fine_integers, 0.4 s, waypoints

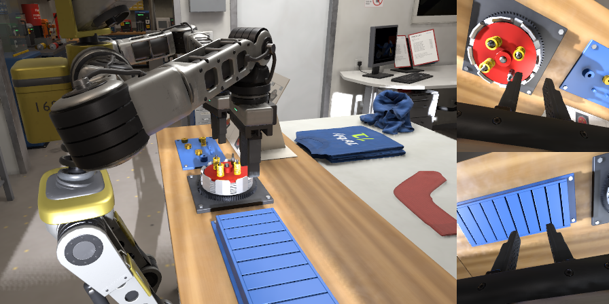R 261 -384 201, 1 0 -100, 19 98 1, 40. L 335 -56 140, 0 0 -100, -1 100 0, 32. Base. Camera -14 -915 468, 37 85 -37, 91 -41 -2
26098,-38383,20144,2995,31217,85,4039,33501,-5594,13998,-175,31385,-7,3234,0,0,0

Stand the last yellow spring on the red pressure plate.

26094,-38382,20151,2998,31217,71,4039,36827,10245,11433,201,31414,99,3246,-13,-1,0
